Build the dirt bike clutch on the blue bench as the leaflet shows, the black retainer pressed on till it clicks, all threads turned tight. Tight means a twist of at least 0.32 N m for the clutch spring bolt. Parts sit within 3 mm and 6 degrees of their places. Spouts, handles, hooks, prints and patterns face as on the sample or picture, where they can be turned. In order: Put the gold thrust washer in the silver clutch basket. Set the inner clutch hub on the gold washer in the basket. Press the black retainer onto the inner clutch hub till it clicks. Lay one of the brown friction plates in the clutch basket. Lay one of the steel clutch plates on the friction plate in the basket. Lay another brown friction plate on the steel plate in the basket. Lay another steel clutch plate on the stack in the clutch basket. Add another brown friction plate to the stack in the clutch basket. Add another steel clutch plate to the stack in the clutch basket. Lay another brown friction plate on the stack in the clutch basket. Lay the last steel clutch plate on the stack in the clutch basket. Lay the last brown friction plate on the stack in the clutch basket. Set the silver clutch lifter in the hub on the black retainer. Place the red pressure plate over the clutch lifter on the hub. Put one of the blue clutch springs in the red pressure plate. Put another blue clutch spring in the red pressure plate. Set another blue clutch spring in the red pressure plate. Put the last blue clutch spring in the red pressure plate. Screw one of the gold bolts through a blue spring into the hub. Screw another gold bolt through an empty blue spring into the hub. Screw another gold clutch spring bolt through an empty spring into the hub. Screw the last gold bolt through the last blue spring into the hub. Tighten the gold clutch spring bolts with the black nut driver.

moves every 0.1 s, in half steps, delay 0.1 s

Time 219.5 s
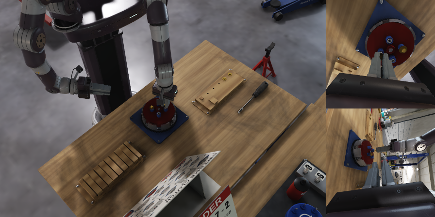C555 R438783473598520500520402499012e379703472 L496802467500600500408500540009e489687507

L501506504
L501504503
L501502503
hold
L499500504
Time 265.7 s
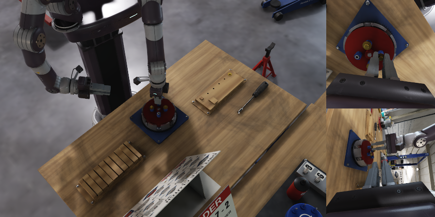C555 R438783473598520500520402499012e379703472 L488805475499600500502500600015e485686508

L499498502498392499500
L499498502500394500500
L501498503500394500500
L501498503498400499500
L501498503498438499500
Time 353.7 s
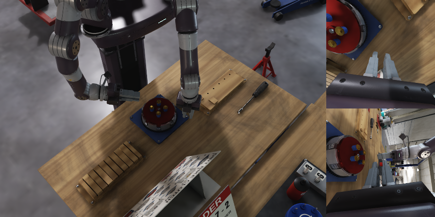C555 R470783465598521501521402499012e411703463 L520799451500600499597500476018e514688497

hold
R482498504 L519502513500486500503
R458498507 L539506522500470500507
R431498510 L561510538500452500500
R409500511 L581514549500434500505
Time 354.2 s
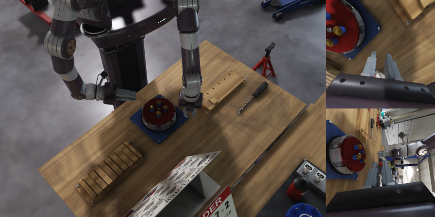C555 R463783465598520500520402499012e402703466 L525800454500600499600500491025e519688498

R401500512498500499500 L591516557500424500500
R402498513 L596518558500420500504
R422498511499500502500 L598520559501420498500
R447500507 L601518558501420498505
R472500503 L601518558501420498500
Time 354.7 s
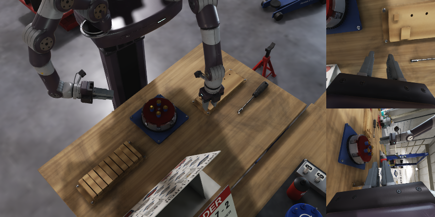C555 R439784467598521499521402500012e385703474 L550805469500600500581500559039e537689504

R490498503 L600520560500418500505
L599520557500420500500
L601518558501420498505
L598518559501420498500
L598518559501418498505
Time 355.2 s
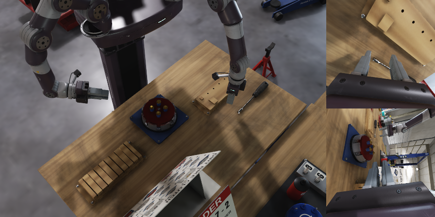C555 R436784467598521499521402500012e384703474 L577811485500600500518500598049e555695515

L601518558501418498500
L601520558501420498504
L595520556501422498500
L590516552501428498500
L571512539501444498500
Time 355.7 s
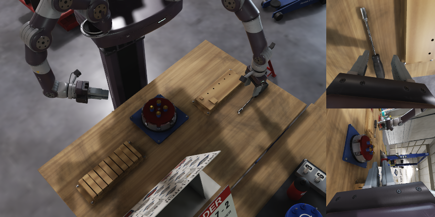C555 R436784467598521499521402500012e384703474 L603816500499600500446499584058e569706527

L548508527501462498500
L523502514499480497500
L507498504499494497503
L500498500501500498500
hold
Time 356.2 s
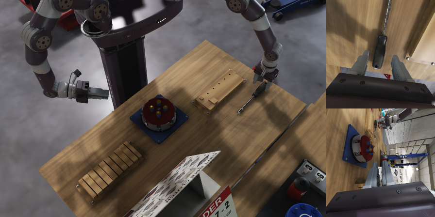C555 R436784467598521499521402500012e384703474 L611818505500600500427500568061e571710531

hold
hold
hold
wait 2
L498498499
hold
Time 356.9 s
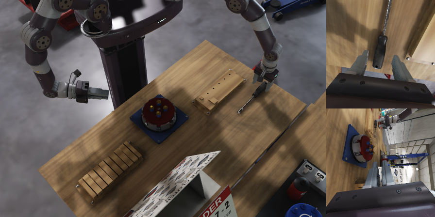C555 R436784467598521499521402500012e384703474 L611818505500600500427500569061e571710530

hold
hold
L508508509500500500488
L514520513
L511530512
L506534506
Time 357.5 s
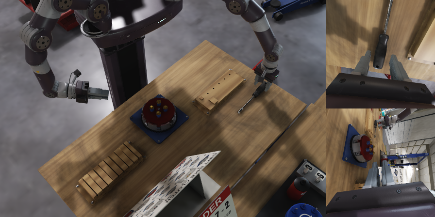C555 R436784467598521499521402500012e384703474 L613821506500600501427500569049e571716532

L501532503498500499500
L499526502498500499493
L497518503
L499508502500500500460
L500500500500500500460
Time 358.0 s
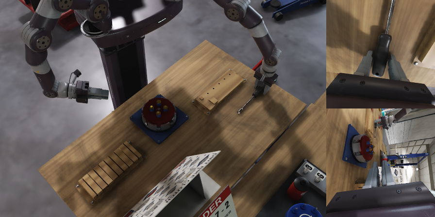C555 R436784467598521499521402500012e384703474 L613828507500600500427500569033e571723532

L500500500500500500490
L499500502500500500490
L499496502498500499490
L499480502
L499458502500502500500
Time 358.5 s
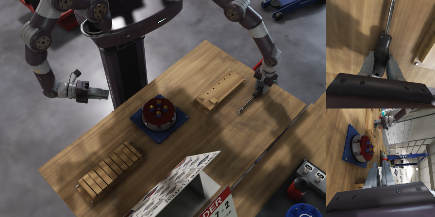C555 R436784467598521499521402500012e384703474 L613828507500600500427500569033e571721532

L492432499500516500500
L480412497500530500500
L459406490496540492500
L438410483491546484500
L422418480489548482500
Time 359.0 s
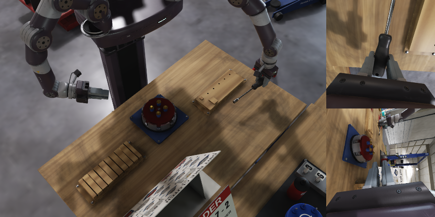C555 R437783467598521499521402500012e384703474 L608808504505600497446505584033e567693530

L417424478489550482500
L415428477490552480500
L415430477491552478500
L414432475489550477500
L412436474487550476500
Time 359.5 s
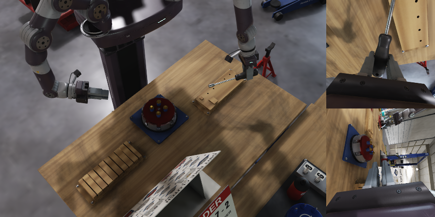C555 R436784467598521500521402500012e384703474 L586788498521596481492521598033e550669530

L409444471484546473500
L409450469478544471500
L409452469474544470500
L411454469474544472500
L411454469474544472500
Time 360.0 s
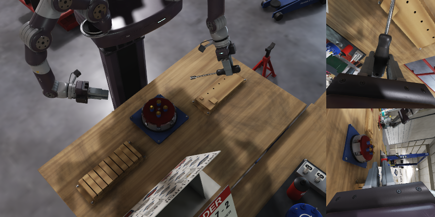C555 R436784467598521499521402500012e384703474 L562774490534582454539532586033e532659531

L410454471472542471500
L410454471471542473500
L409452471471544473500
L406452472469544473500
L408456473469542474500
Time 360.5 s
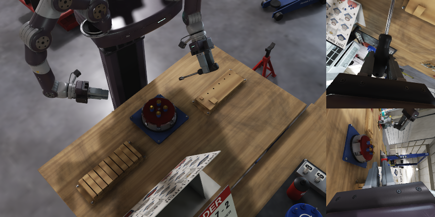C555 R436784467598521499521402500012e384703474 L538762481530558424576534555033e518660531

L415468477471546479500
L426478481475550485500
L441486486480554489500
L451492489484556490500
L454496493484556490500
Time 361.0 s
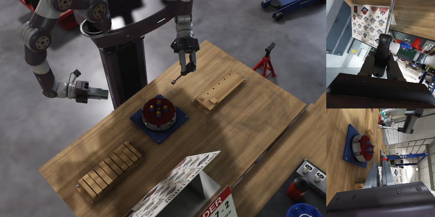C555 R436784467598521499521402500012e384703474 L518755475499536407596527510033e520666531

L453498496484558492500
L453498496483558494500
L452498498483558494500
L454500499482556496500
L455500501484556499500
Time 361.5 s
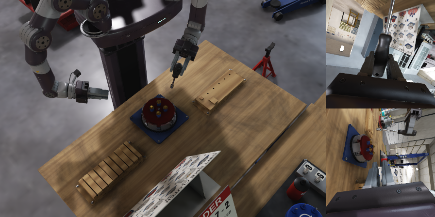C555 R436784467598521499521402500012e384703474 L505755473454524414589518457033e530674529

L457500502483556500500
L456500504483556500500
L456502504482556502500
L458500505482554504500
L462500506483550507500
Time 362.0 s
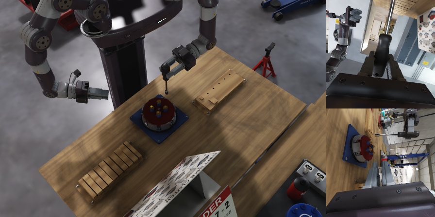C555 R436784467598521499521402500012e384703474 L493755473417512446555508417033e533684520

L468500508485544506500
L475500506490534505500
L484498505492524504500
L492498506495512502500
L499498504
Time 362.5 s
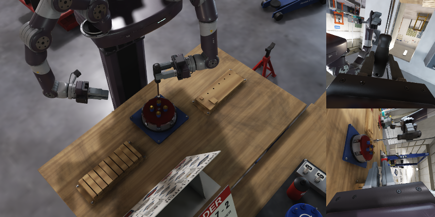C555 R436784467598521499521402500012e384703474 L486756474403504475525500403033e532691513

hold
hold
hold
R514494496497492508500 L501504503500498500500
R531488490495484520500 L502510501499494502500
R549480481493476532500
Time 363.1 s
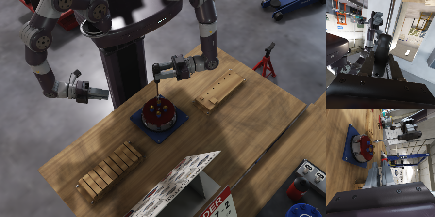C555 R438783466597525503525403502012e389699471 L485756474403503474526500403033e532692513

R562476475491470539500 L504502501500498500500
R565474472489468543500 L503498503
R563472471489466543500
R559470470489466543500
R555472470488466542500
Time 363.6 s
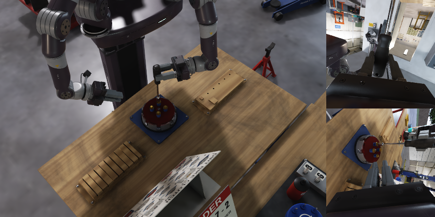C555 R455777458577559525555420522012e417674464 L486757474404503473527500404033e532692513

R546476476491472533500
R534480482494482523500
R516488491495490513500
hold
R499498502
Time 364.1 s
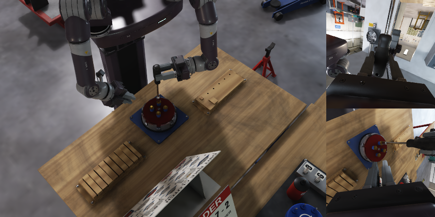C555 R464772453555577532567436538012e430666466 L486757474404503473527500404033e532692514

hold
R501498503 L501500503
L504502501
L506504502
L503504503
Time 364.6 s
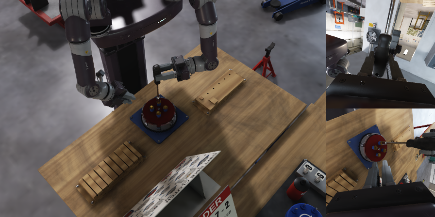C555 R464772453556577532566436538012e430666465 L486758473404503473527500404033e532693513

L501504503
hold
L501500504
L501500504
L499502502
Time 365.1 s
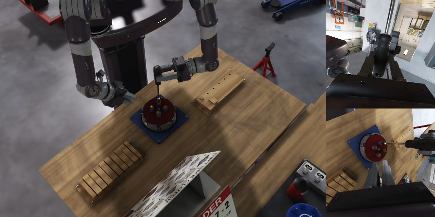C555 R464772453556577532566436538012e429666465 L486759474404503473527500404033e532694513

L499502502
L501502503
L501504503
L499508504
L499508504
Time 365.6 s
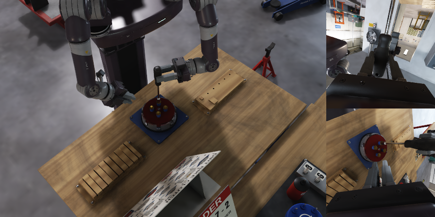C555 R464772453556577532566436538012e430666465 L487760474404503473527500404033e532695513

L499498502
hold
hold
hold
hold
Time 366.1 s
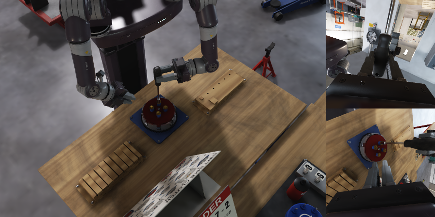C555 R464772453556577532566436538012e430666465 L486760473404503473527500404033e532695513

hold
L501498503500506500500
L501498504500512500500
L501498504500512500500
L501498504500512500500
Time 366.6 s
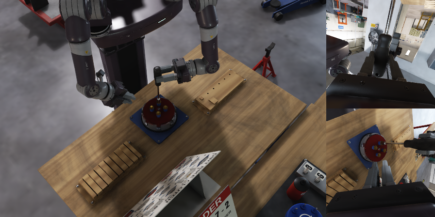C555 R464772453556577532566436538012e430666465 L486760474402503478522500402033e532696512

L501498504500514500500
L501498504500514500500
L501498504499512497500
L501498504500514500500
L501498504500516500500
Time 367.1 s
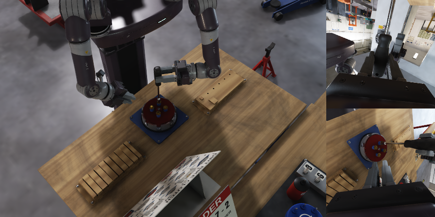C555 R464772453556577532566436538012e429666465 L486760474401503489511500401033e532698510

L501498504500514500500
L501498504500512500500
hold
L501498504500508500500
L501498504500508500500
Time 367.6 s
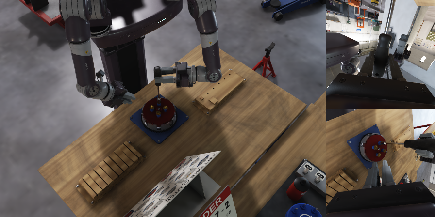C555 R464772453556577532566436538012e429666465 L486760474400503498502500400033e532699508

L501498504500508500500
hold
L501498503500506500500
L501498504500508500500
L501498504500508500500
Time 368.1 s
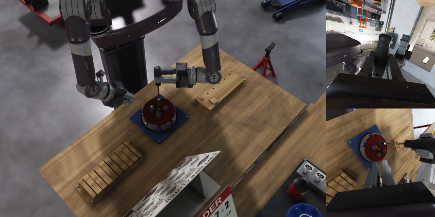C555 R464772453556577532566436538012e430666465 L486760474400503502498501400033e531700507

L501498504500508500500
L501498504500508500500
L501498503500498500500
hold
L501498503500500500500
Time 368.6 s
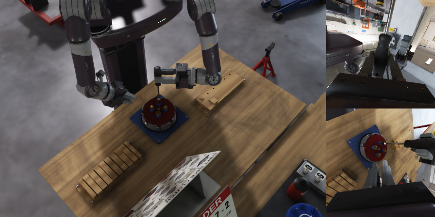C555 R464772453556577532566436538012e430666465 L486760474400503503497500400033e531701507

hold
hold
L499498502500498500500
L499498502500492500500
L501498503498490499500
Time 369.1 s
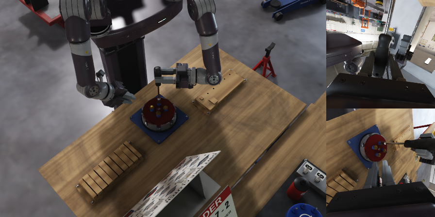C555 R464772453556577532566436538012e429666465 L486760474400503503497501400033e531700507

L501496504498494499500
L501492503
L501490503
L501490503
hold
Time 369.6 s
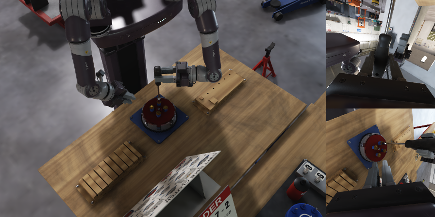C555 R464772453556577532566436538012e429666465 L486759474400503499501500400033e532698508

hold
L499496504
hold
hold
hold
